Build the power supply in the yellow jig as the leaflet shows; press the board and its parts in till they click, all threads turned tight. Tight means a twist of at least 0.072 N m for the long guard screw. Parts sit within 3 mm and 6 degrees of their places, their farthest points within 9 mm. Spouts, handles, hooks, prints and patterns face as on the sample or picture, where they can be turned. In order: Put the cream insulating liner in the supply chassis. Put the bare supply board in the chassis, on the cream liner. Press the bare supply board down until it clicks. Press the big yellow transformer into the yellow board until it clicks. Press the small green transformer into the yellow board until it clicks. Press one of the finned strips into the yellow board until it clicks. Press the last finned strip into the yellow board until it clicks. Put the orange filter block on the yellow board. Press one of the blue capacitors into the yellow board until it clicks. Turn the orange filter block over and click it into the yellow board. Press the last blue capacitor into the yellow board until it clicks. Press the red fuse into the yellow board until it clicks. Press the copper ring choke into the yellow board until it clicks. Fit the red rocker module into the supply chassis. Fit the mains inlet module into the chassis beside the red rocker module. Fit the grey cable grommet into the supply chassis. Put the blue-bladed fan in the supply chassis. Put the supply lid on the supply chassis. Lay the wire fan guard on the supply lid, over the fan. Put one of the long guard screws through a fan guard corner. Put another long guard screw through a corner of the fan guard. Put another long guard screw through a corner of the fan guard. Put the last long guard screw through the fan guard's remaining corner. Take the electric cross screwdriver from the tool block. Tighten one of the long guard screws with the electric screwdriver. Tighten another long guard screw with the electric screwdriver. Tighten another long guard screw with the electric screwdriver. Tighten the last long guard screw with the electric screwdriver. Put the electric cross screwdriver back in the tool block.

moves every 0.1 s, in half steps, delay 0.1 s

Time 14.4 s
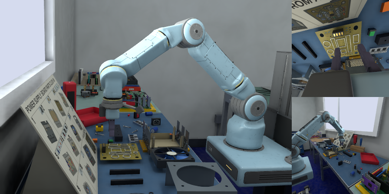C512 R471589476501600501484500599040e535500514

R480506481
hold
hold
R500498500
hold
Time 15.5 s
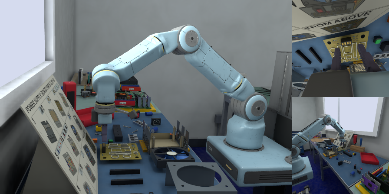C512 R467592473501600500484500599040e531506510

R500530500
R499514503
R498506505
hold
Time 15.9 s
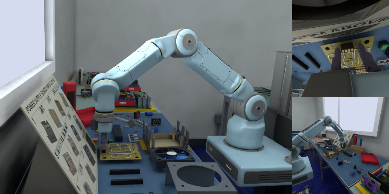C512 R467599473501600500484500599040e529509509

hold
R500500500500500500460
hold
hold
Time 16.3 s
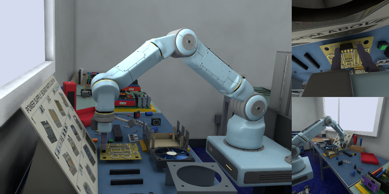C512 R467599474501600500484500599033e529509510

hold
hold
hold
hold
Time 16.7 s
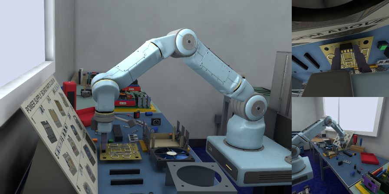C512 R467599474501600500484500599029e528509510

hold
R504474503
R510446506
R517420512
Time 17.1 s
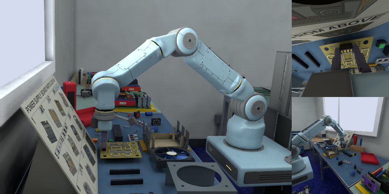C512 R467596474501600500484500599029e529508510

R526416516500500500500
R538426524
R551446531
R564472540
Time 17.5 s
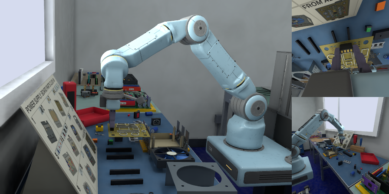C512 R474579478500600500484500599029e538497514

R577492549
R583502553
R583506551e556454537
R575506548
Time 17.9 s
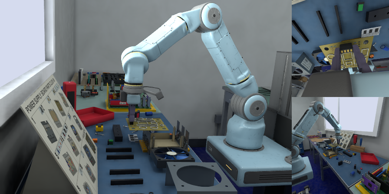C512 R489577487500600500484500599029e550485521

R568506545
R557508535
R544510526
R523506515
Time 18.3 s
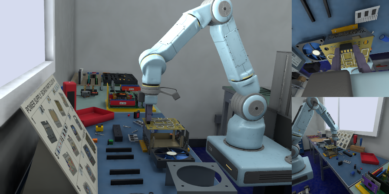C512 R505579496500600500484500599029e561478526

hold
hold
hold
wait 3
R500508500
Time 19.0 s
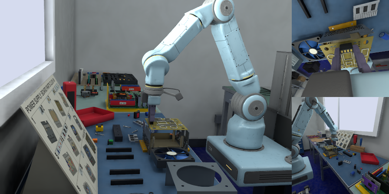C512 R507580498501600500484500599029e563477527

R499514498
R499518498
R500518500500498500500
R500520500
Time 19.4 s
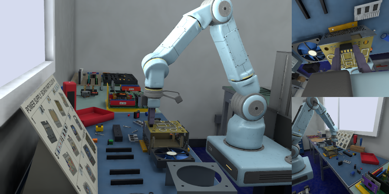C512 R507583497501600500484500599029e561478526

R500520500
R500516500
R500512500
R500512500
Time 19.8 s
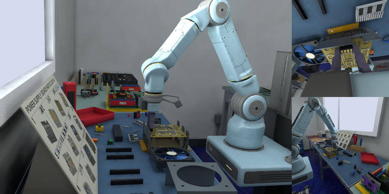C512 R506587498500600500483500599029e559479526

R500512500
hold
hold
hold
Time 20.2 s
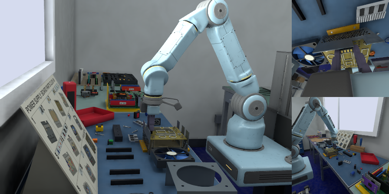C512 R506589498501600500483500599029e557480525

R502514499
R502530499
R500538500
R498534501
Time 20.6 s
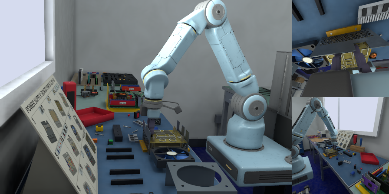C512 R507593497501600500483500599029e555481525

R498530501
R500524500
R500518500
R500512500
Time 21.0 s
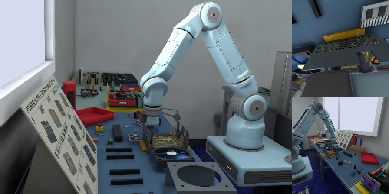C512 R507599497501600500483500599029e551484523

R502508499
hold
R500500500
hold
R500500500500500500510
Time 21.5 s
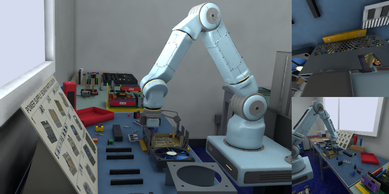C512 R507600497501600500483500599029e550485523

R500500500500500500506
hold
hold
hold
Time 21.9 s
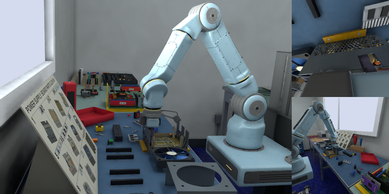C512 R507600498501600500483500599035e550485523

hold
R501500497
R505500496
R522500500
R541502507500502500500
R554504510
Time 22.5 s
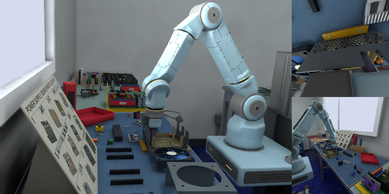C512 R510600497501600500483500599035e551484523

R554504510
R539506508
R521506503
R510510502
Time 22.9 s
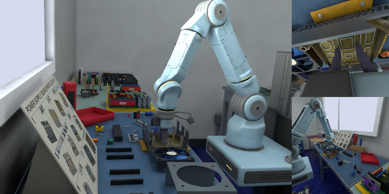C512 R519601499500600500484500599035e556481522

R503512501
R500516500
R500518500
R500526500
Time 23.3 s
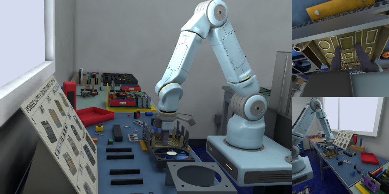C512 R520603499500600500484500599035e555481521

R500532500
R500534500
hold
hold
R500516500
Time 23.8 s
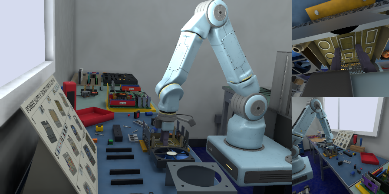C512 R520603499500600501484499599035e555481521

R498500501
R495480503500498500500
R491458504503494501503
R488454508505490502500
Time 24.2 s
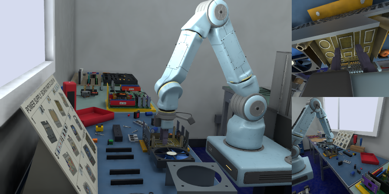C512 R520601499501600501484499599035e556481522

R483462511507488501500
R483470511506488499500
R486474509504490500500
R481470511509486500500
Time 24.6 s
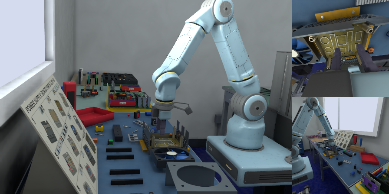C512 R516592501500600506475495597038e561478524

R472464516512482501500
R475470517512482501500
R480478514509486500500
R485486510507490501500
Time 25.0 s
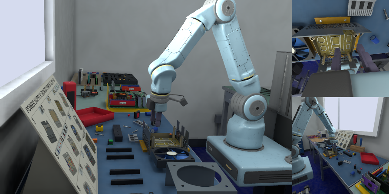C512 R512586505498599513463487592038e563477525

R486490509507490501500
R479486512509484500500
R472484516513480498500
R477486516510484497500
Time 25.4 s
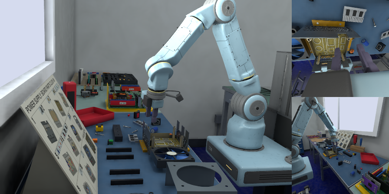C512 R507582507497598519453482587038e563477524

R483490511508488498500
R485494510508490498500
R485498510508488498500
R477500516510484497500
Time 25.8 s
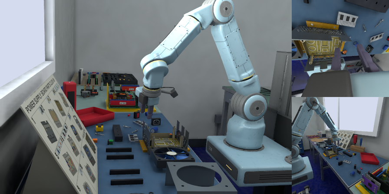C512 R503580510497597525445477580038e562478524

R468502520514478497500
R460508524520472495500
R457512525522470494500
R453516527521470492500
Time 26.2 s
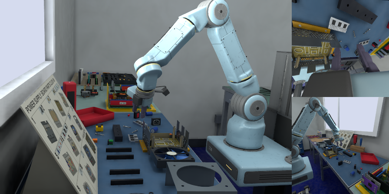C512 R496581515495593535431471566038e557480523

R454518529522470491500
R454518529523470489500e459530493
R456516528522472490500
R455516531523472489500
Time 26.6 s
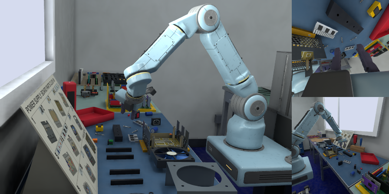C512 R487585521493587548416469544038e549486521

R455516526523472487500
R455516526522474485500
R454516529523474484500
R457516525523474484500
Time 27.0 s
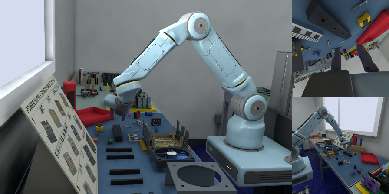C512 R477589527491579560406473521038e540493518

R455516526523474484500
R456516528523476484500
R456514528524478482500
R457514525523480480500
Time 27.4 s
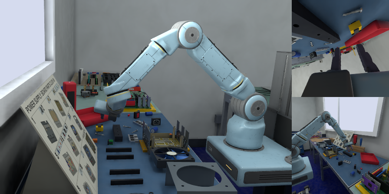C512 R467592534488569571401485499038e533501515

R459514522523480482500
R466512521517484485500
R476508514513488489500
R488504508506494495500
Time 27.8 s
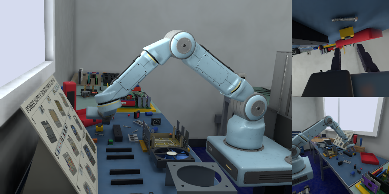C512 R459595538487560579401499485038e527510512

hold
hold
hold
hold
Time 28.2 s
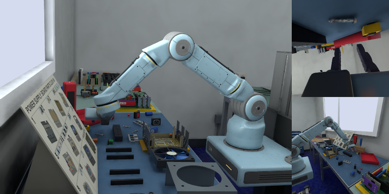C512 R458595539487559580402501483038e526511512

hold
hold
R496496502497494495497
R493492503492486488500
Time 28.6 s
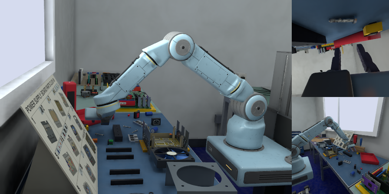C512 R458595539486559579402501482038e526511512

R489490505489480486500
R488492503487476482500
R487498502486474480500
R486500503484470481500
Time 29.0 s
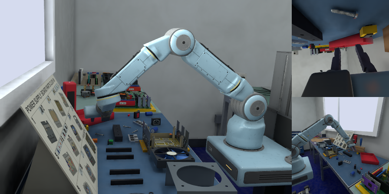C512 R456593540483567573405509469035e527508517

R486502503485468483500
R486502503486470485500
R486502503486470485500
R487502504487468486500
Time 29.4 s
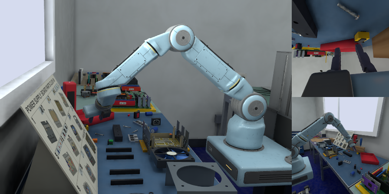C512 R453594540477578558418517445035e528505525

R486502503488466488500
R486502503488464488500
R486502503488466490500
R487502502488466493500
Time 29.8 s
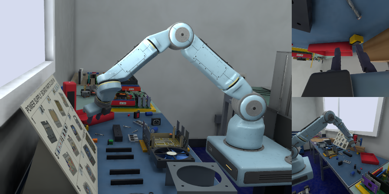C512 R450594541471585543437517424035e529503534

R487502502488464494500
R487500504490464494500
R486500503491464495500
R485502501490464498500e500506555
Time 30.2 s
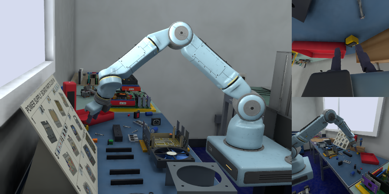C512 R447594541466590528460513409035e530502543

R486502503491464500500
R486500503491464500500
R487500500492462502500
R486500503493462503500
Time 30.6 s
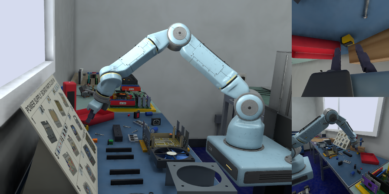C512 R444595541460591511487506401035e530504555

R486500503494464505500
R487500502492464506500
R488500503493466508500
R488502503495470507500
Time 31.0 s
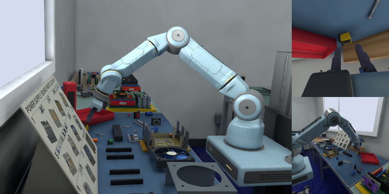C512 R441594542455589495514501401035e531508566

R491506500496476506500
R493508499496482506500
hold
R498502501
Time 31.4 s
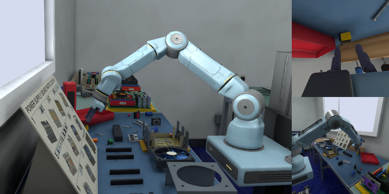C512 R439596542453587485530500405035e531512575

hold
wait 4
R500494500496506497500
R500490500491514495503
R499490498488522493500
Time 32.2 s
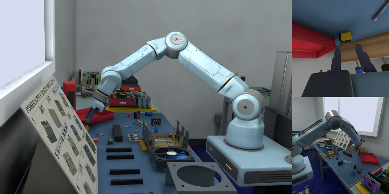C512 R439595542453587485528498404035e531513575

R499496498484528490500
R497496499484530490500
R498496501484532490500
R499496498483532488500
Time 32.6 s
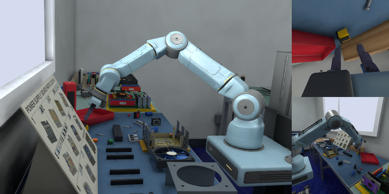C512 R439594542455588484509487401038e531512574

R499496498483532488500
R497496499484534490500
R499496498484534490500
R499496498484532490500
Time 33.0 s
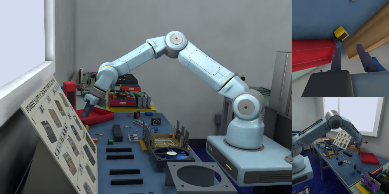C512 R438593541459590484482475405038e530512572

R498496501483534488500
R497496499485534487500
R499498498486534489500
R498496496486534489500
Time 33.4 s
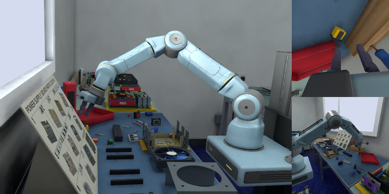C512 R438592541462591483457466416038e529512570

R499494498486534489500
R499496498486532489500
R499496498486532489500
R498496501486534489500
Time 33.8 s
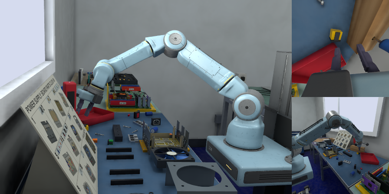C512 R438591541465592482435463434038e529512568

R497496499488536488500
R499494498488534488500
R499496498488534488500
R498496501488534488500
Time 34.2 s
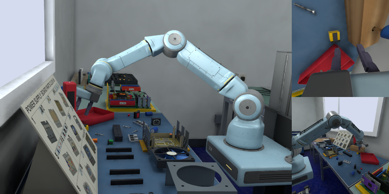C512 R437590540468593482417463457038e528511566

R497496499488534488500
R499496498489534487500
R499496498489536487500e497504493
R499496498489536487500
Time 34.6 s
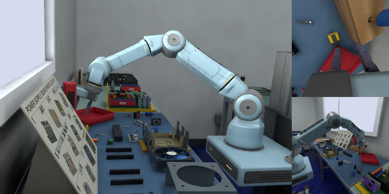C512 R437589540472594481406469484038e527512563

R497496499489536487500
R496494497490534489500
R499496498490534489500
R500498500490534489500
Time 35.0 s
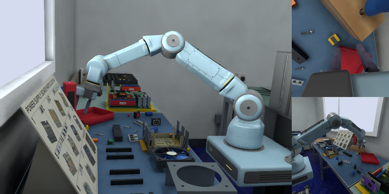C512 R437588540475595481403477512038e526512561

R499498498489536487500
R498500496491536486500
R497500499491536486500
R499500498492534488500
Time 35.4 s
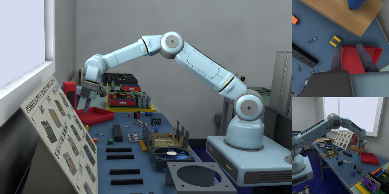C512 R436588540479596480409488539038e524513559

R498502501492536488500
R499502498492536488500
R497502499492536488500
R499502498493536486500
